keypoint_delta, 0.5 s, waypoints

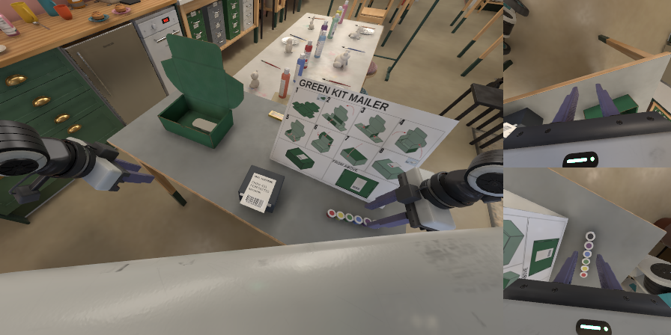R 348 481 147, -17 99 4, -24 0 -97, 45. L -319 419 250, 7 92 39, -83 -17 54, 44. Base. Head -5 57. Camera 548, 0 84 54, 100 0 0

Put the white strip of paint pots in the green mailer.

R500545498501499500501500500 L500500501
